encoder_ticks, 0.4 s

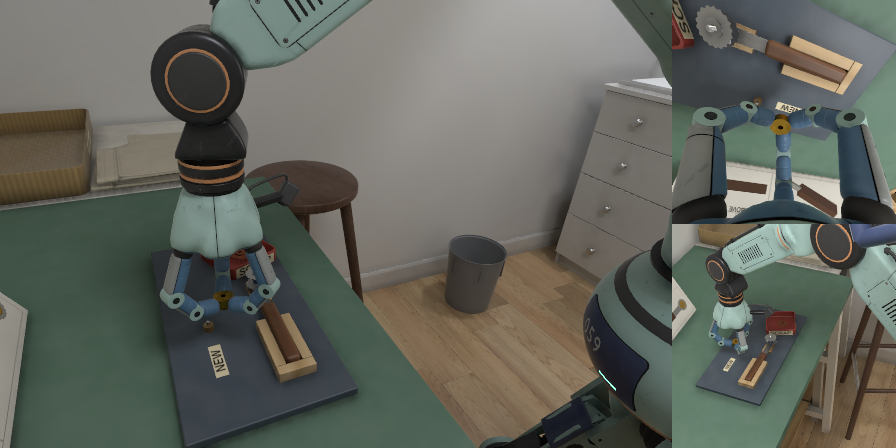R joints -10 37 82 -1 53 -96, 557 100 70, 0 1 -100, -28 96 1, 16, tips 0 -20 132, 12 7 132, -13 7 132. Torso joints 269. Base. Camera 426 492 396, 3 -88 -48, -100 -5 4
1937,2473,2978,2034,2646,957,16,0,-20,132,12,7,132,-13,7,132,269,0,0,2048

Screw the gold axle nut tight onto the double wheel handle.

2002,2440,3022,2048,2639,488,1,0,-16,130,10,4,131,-10,3,129,269,0,0,2048
